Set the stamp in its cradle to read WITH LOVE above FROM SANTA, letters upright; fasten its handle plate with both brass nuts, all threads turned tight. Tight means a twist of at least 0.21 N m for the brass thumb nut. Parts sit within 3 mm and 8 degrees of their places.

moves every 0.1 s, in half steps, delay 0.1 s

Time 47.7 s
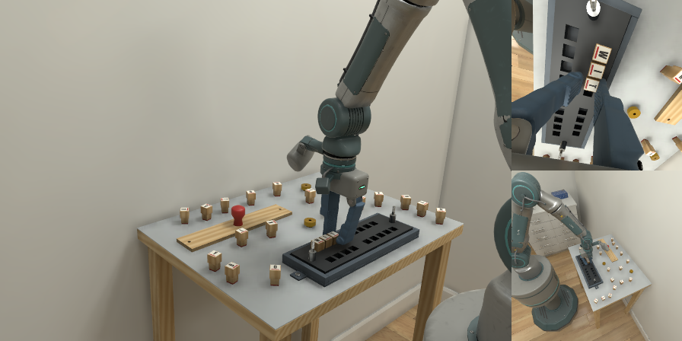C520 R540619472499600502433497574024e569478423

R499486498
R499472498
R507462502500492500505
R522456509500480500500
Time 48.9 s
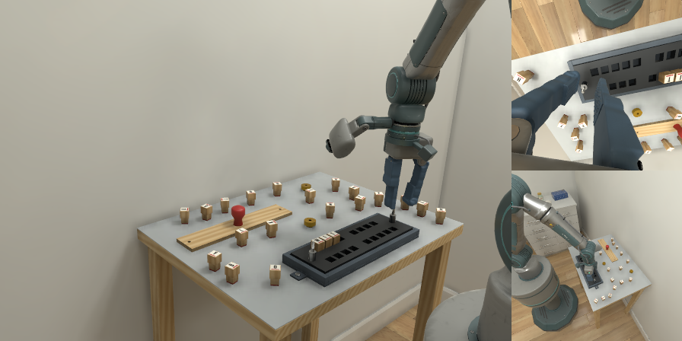C520 R577607489498600499405498469029e587474422

R619504549502396496500
R612508547502402496500
R597514540500416497500
R577518530500432497500
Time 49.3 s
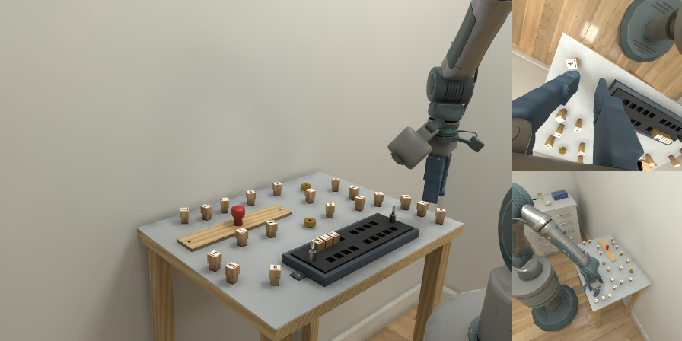C520 R601608499500600499449499414029e596478430

R550520520503454498500
R523522508503478498500
R506516501
hold
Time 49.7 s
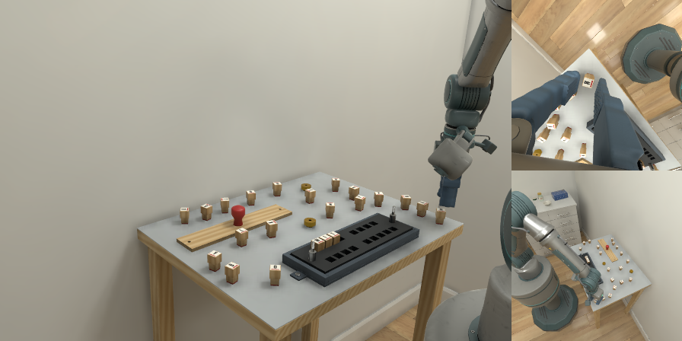C520 R610613503500600499475499403029e601482435

R500500500
hold
R500498497
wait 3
R500510497
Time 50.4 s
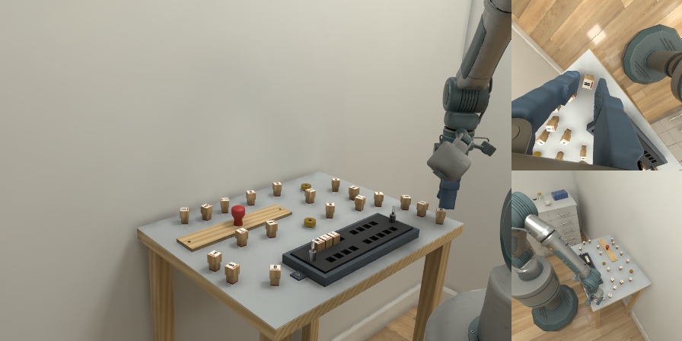C520 R610614503501600500475500403029e601482436

R500522497
R500530500
R501530502
R501522502
